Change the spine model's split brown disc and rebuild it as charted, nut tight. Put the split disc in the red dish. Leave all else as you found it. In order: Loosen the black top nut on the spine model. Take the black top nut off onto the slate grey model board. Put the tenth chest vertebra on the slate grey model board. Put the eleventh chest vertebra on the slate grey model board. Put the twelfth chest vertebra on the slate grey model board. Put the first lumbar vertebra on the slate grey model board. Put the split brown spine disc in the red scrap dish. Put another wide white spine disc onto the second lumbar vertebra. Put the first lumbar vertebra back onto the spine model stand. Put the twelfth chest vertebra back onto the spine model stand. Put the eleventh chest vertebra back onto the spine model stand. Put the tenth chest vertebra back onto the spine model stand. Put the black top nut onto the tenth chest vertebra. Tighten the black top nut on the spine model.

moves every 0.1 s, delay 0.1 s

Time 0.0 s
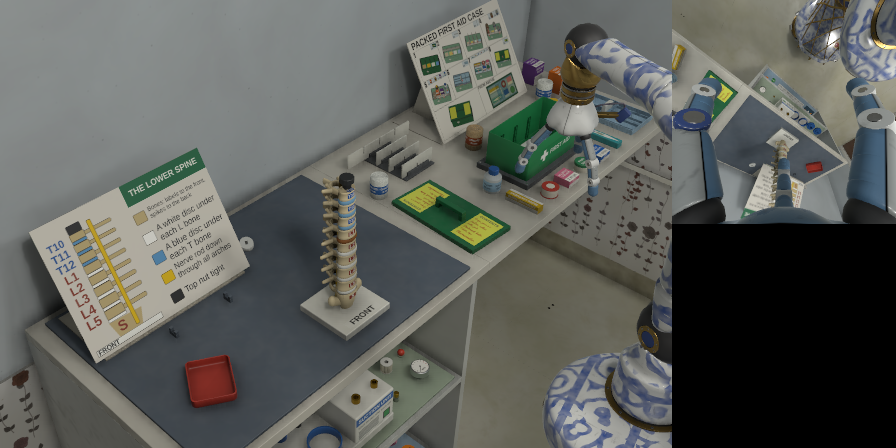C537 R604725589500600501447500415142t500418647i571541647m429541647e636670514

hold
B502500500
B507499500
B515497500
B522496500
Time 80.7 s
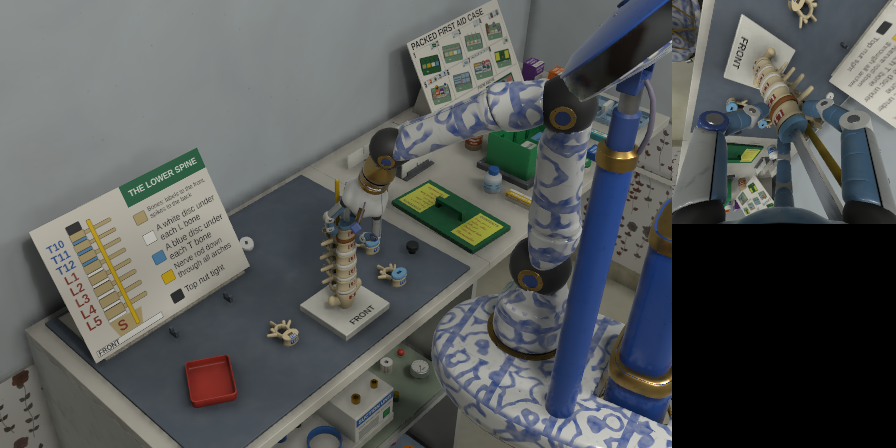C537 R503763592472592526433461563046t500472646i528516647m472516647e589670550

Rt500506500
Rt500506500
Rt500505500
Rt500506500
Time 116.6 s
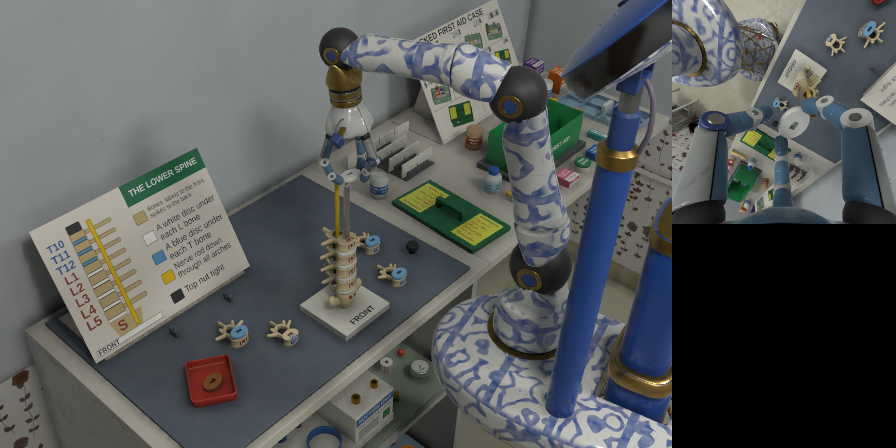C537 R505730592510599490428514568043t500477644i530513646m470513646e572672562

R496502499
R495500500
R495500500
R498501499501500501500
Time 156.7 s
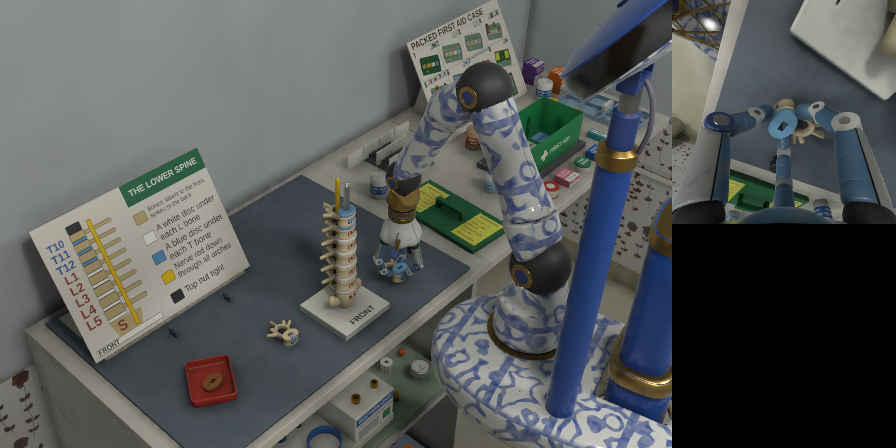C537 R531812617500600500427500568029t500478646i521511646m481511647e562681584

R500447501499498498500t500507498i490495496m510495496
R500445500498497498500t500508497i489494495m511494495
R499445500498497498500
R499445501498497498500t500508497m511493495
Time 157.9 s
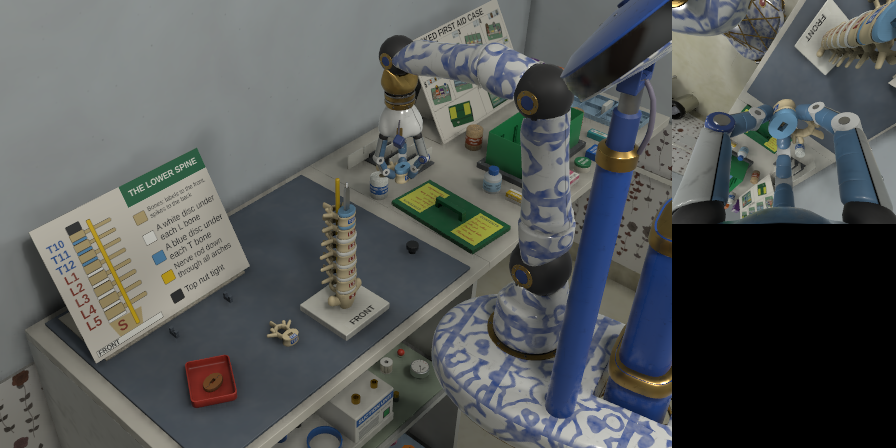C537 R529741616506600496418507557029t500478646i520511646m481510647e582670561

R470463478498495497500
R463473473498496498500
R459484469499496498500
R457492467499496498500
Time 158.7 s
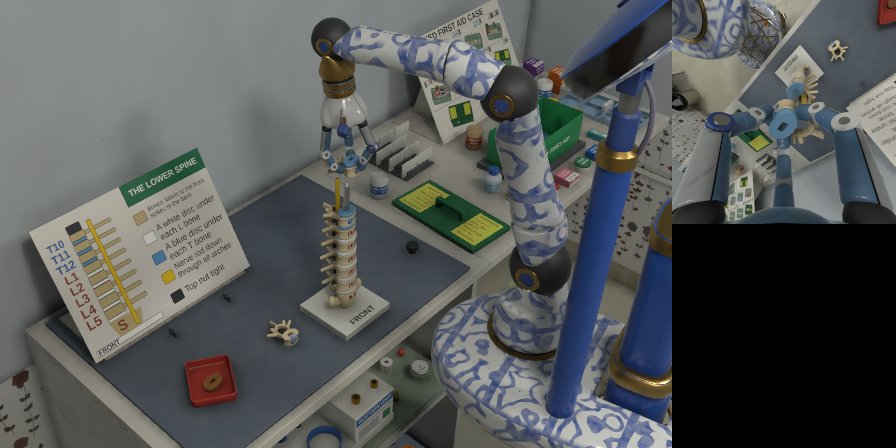C537 R502726594513599493413514548029t500478646i520511646m481510647e569673565

hold
hold
R500501500i490493496m511494495
R499504501
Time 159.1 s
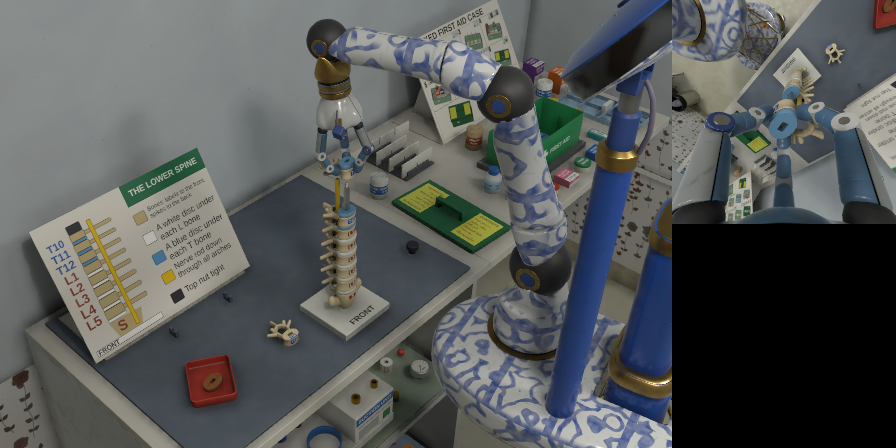C537 R501726594512599493413514548029t500478646i520511646m481510647e567674566

R499508501500499500500
R498510502
R498509501500499501500
R499507501501499501500
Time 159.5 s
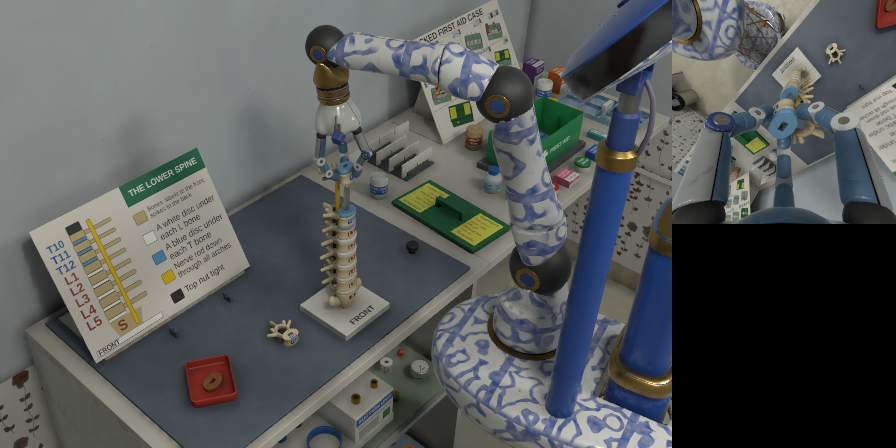C537 R500729594512599493413514547029t500478646i520511646m481511647e567674566

R500506500
R500505500501500501500
R500505500
R501503500501504501500
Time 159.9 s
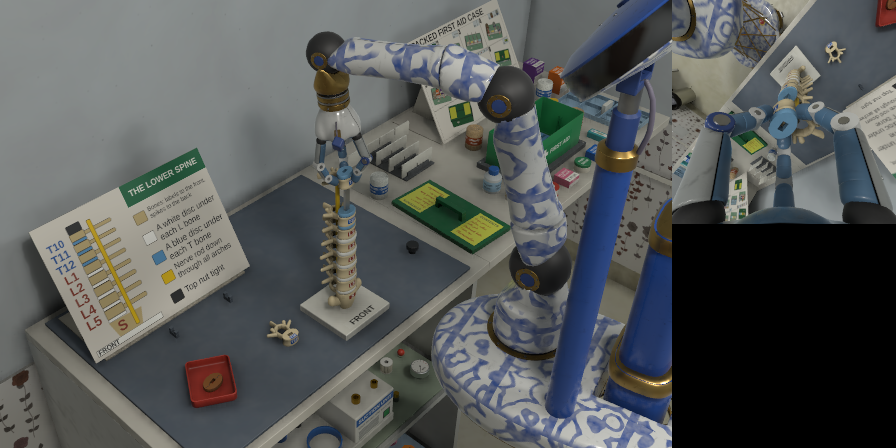C537 R500732594511599494412513547029t500478646i520511646m481511647e568674566

R501502500501508502500
R501501500501512502500
R501500500501514502500
R501500500501513501500
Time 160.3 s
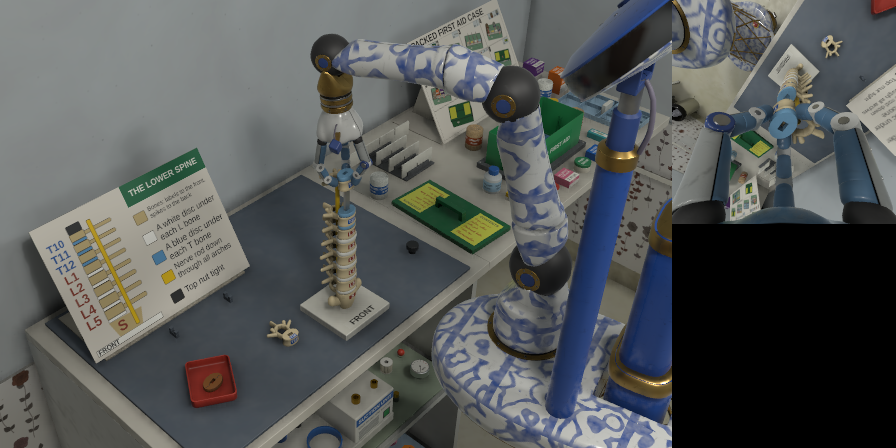C537 R501733594508599494419510558029t500478646i520511646m481511647e569673565

R501500500501510501500
hold
R500500500t500509496m510493495
hold
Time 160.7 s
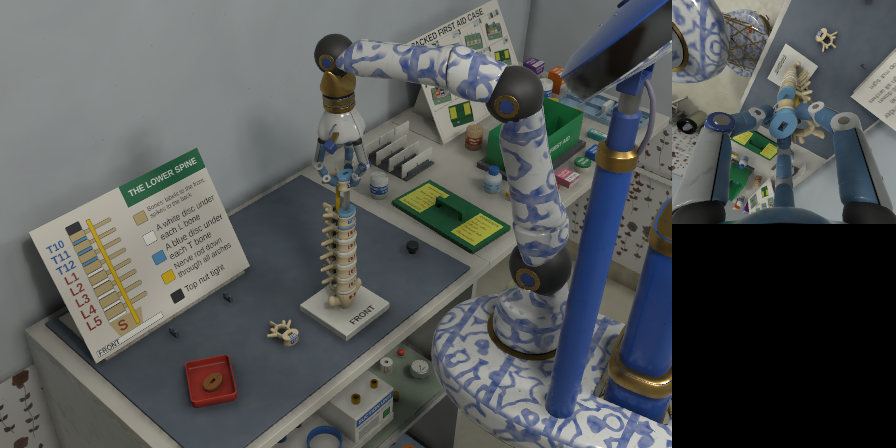C537 R501733594506600494426508567029t500478646i520511646m481511647e570673564

hold
R501500500501500501500
R501501500502500502500
R501501499502500503500
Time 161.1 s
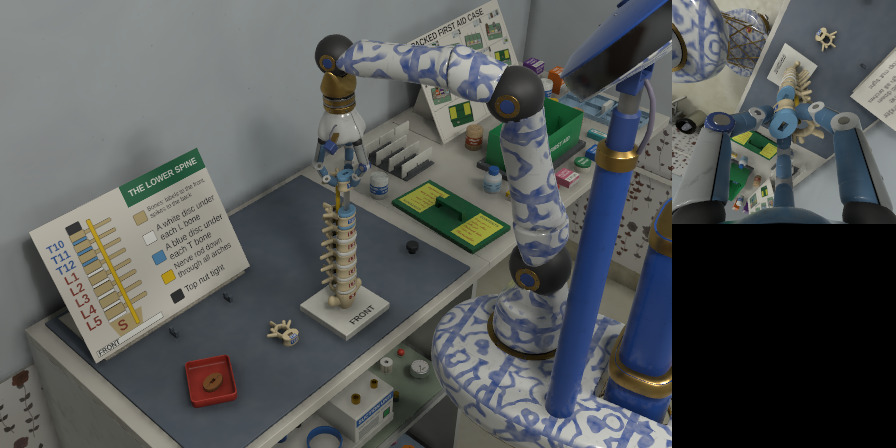C537 R501733594505600495426507567029t500478646i520511646m481511646e571673564

R501502499502500503500
R501502499503500503500
R501502499503500502500
R501504499502500502500
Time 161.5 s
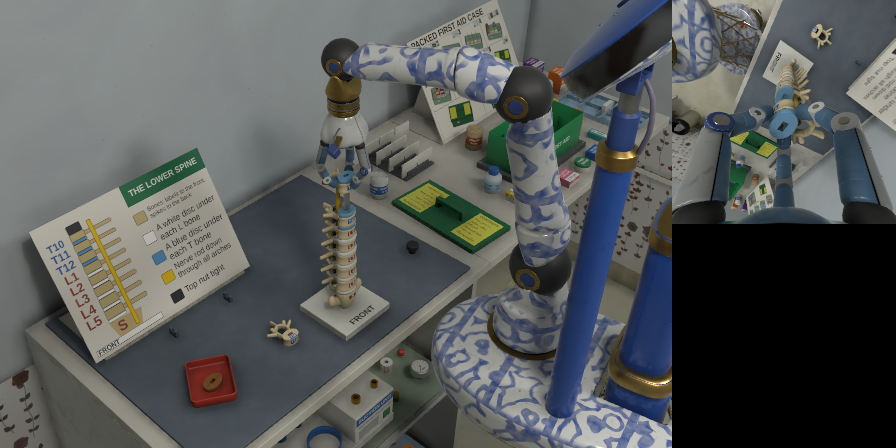C537 R501734594501600499426502567029t500478646i520511646m481511646e574672561

R501508499
R500512500
R500514499
R500518499
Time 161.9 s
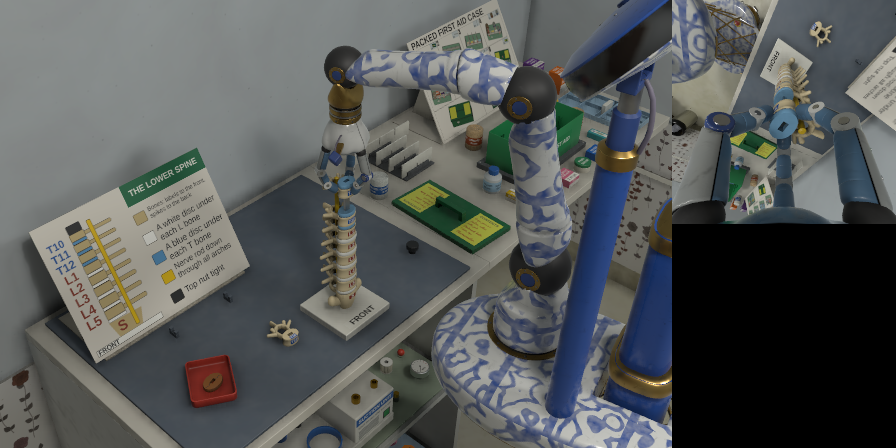C537 R501738594500600500426500567029t500478646i520511646m481511646e575671560

R500520499
R500518500
R500514499t500506498i492494497m507494497
R500508499t500502499i497498499m503498499
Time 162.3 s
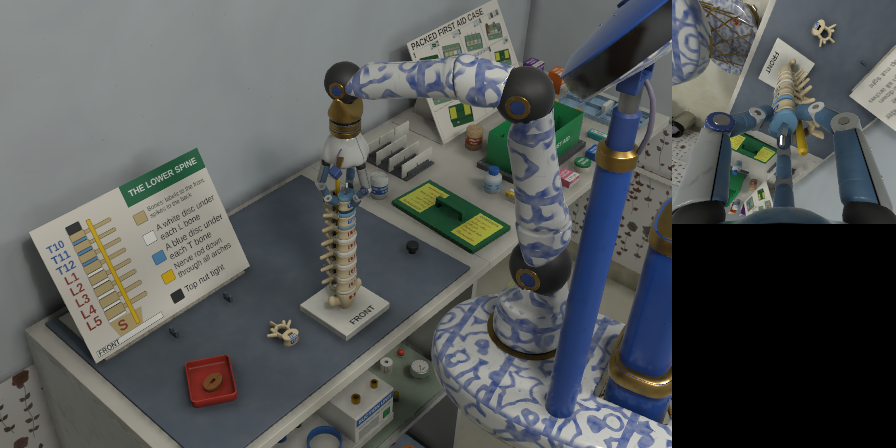C537 R501746594500600500426500567029t500478646i520511646m481511646e574672561

Rt500499500i501500500m500501500
Rt500499500i501501500m499501500
Rt500498500i502501500m499501500
R500500500t500498500i502501500m498501500
Rt500494500i505502500m494503500
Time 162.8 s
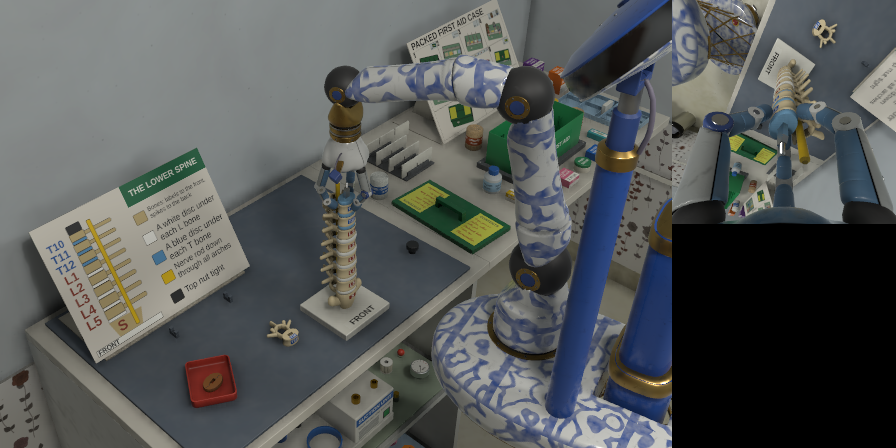C537 R501747594500600500426500567032t500477646i521513647m479512647e574672561

Rt500491500i508504500m490505499
Rm492504500
Rt500495500m496502500
Rm499501500
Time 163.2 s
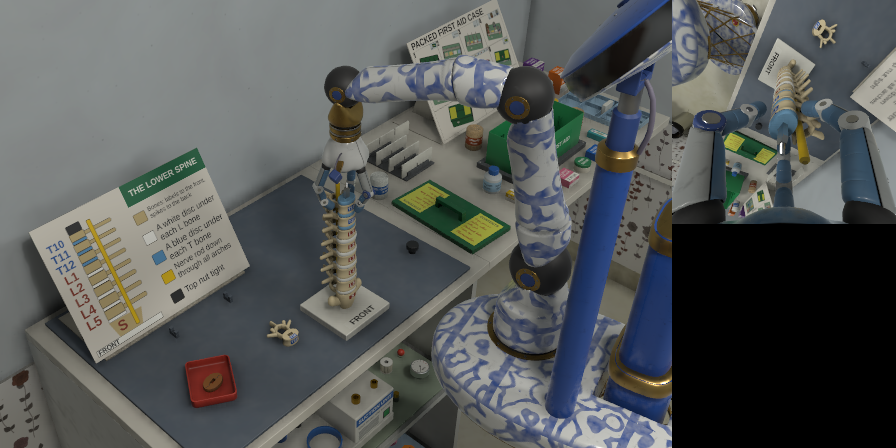C537 R501747594500600500426500567049t500468646i528516647m471516646e574672561

hold
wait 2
R500489500
R500478500
R500467500
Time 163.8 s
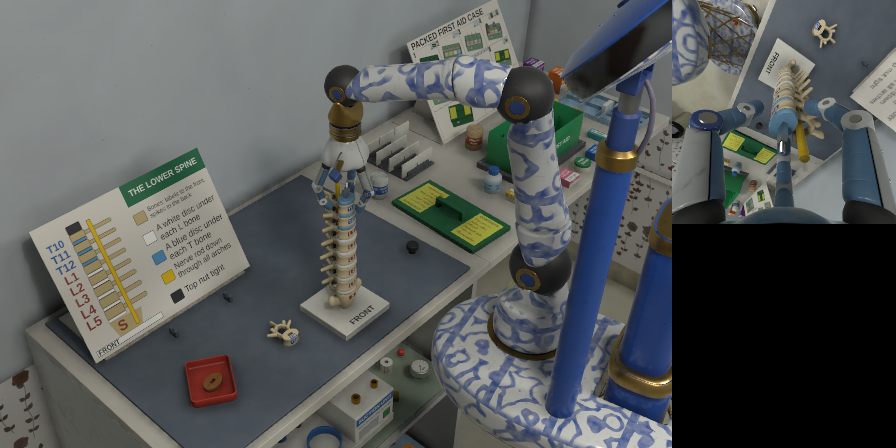C537 R501745594500600500426500567053t500466646i530517647m470517647e574672561

R500462500
R500466500
R500476500
R500487501
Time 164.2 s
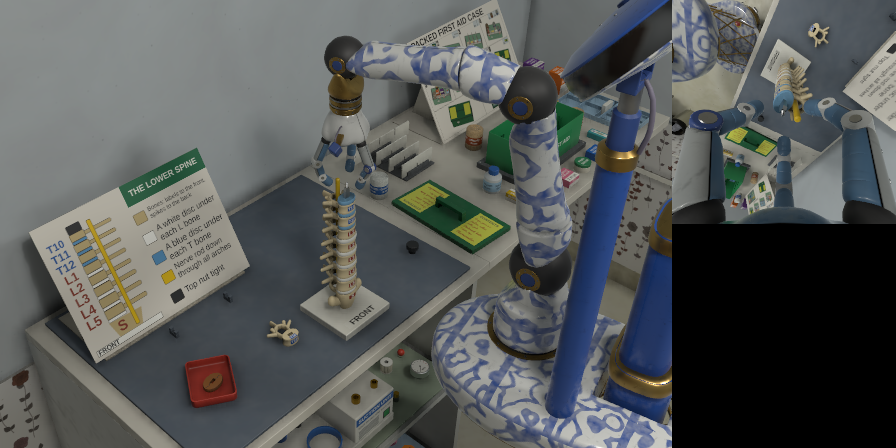C537 R501731594500600500426500567053t500466646i530517647m470517647e575671560

hold
hold
hold
R489500491t500501500i499500500m501499500
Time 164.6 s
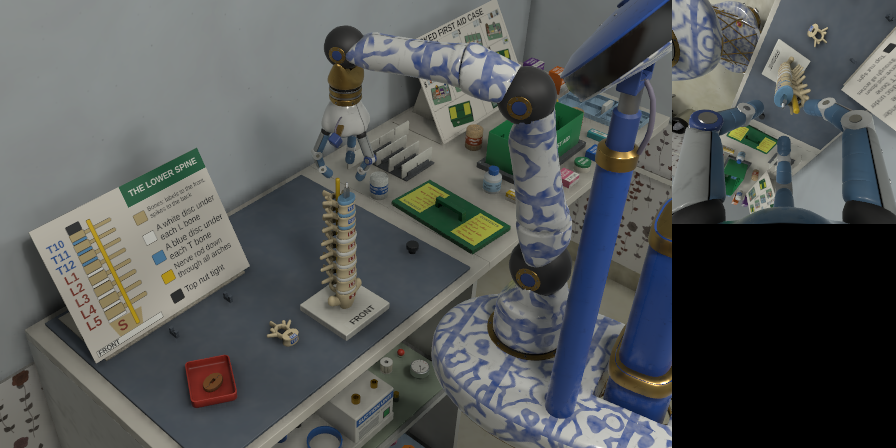C537 R501728594500600500426500567053t500466646i530517647m470517647e575671560

R478500482t500503500i495498499m504497499
R466502474t500501500i499500500m501499500
R461504470t500502500i496498499m504498499
R459511468t500499500i501500500m499501500
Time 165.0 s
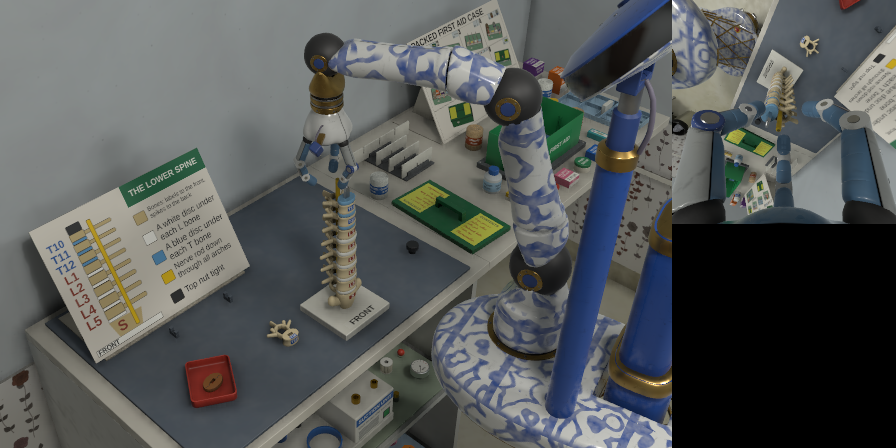C537 R491728586500600500426500567048t500467646i528516646m472516646e569673562

R461520469500501501500
R467531473m498501501
R473540479
R482547486
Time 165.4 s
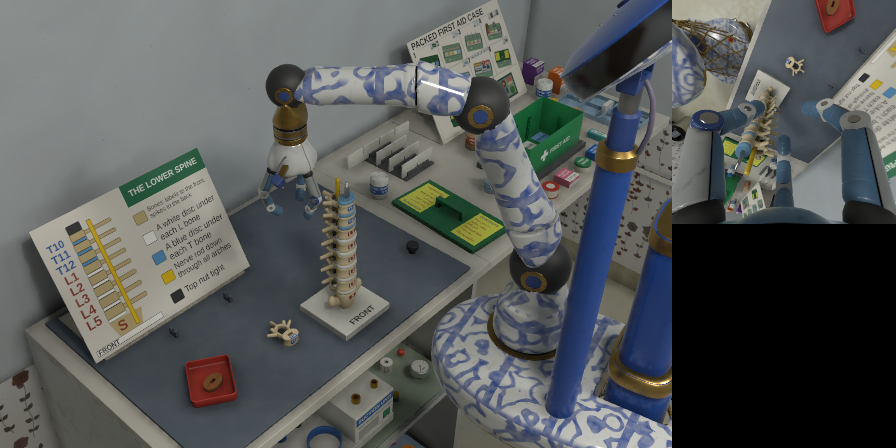C537 R476738574501600500427500568050t500467646i528516646m471516646e557677563

R490551492
R496554497e492505507
R500555500
R501555501
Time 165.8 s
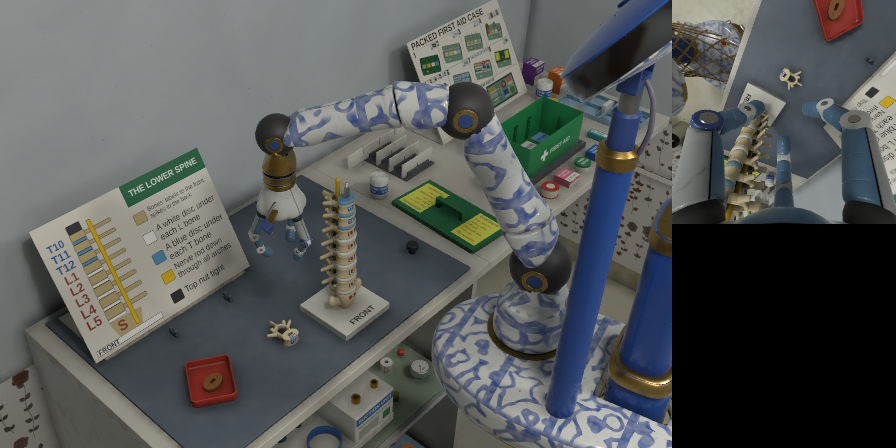C537 R471760570500600500427500568050t500467646i528516646m471516647e551680565

R501554500
R501554500
R501554501500501500500
R501554501
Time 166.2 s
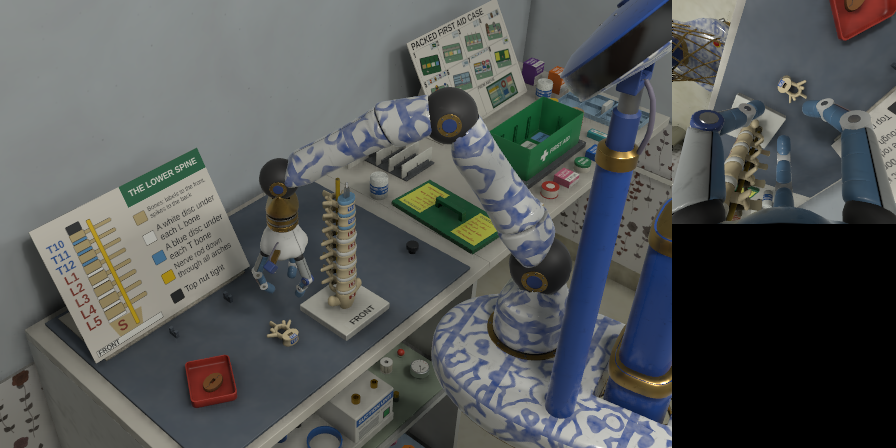C537 R471781570500600500427500568050t500467646i528516646m471516647e545684567

R501552500
R501543500
R501531501
R501516500
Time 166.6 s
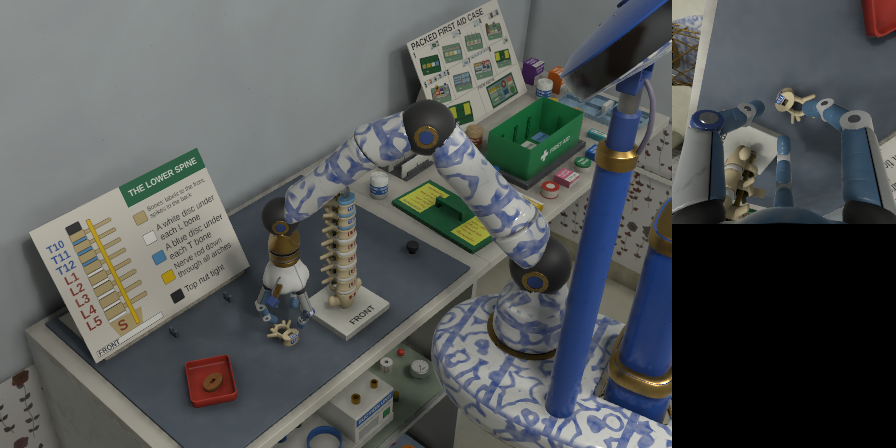C537 R471804571501600500427501569050t500467646i528516646m471516647e536691569

hold
hold
hold
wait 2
R500508501
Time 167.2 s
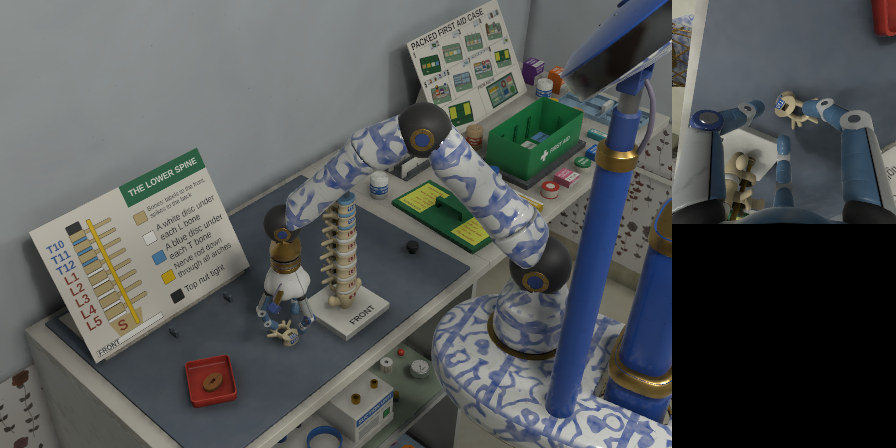C537 R472806570500600500427500569050t500467646i528516646m471516647e535693569

R500516501500501501500
R500519501
R500516500500501500500t500502500i498499500m503499499
R500514500t500504500i496498500m505497499
